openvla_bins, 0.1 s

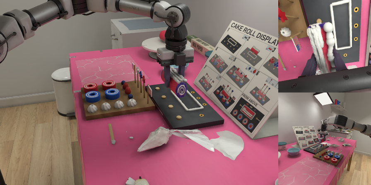R 117 -35 930, 1 89 46, 95 -15 26, 37. Base. Camera 1280, -1 -89 -46

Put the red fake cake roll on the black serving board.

138 129 139 128 130 129 81 128 128 128
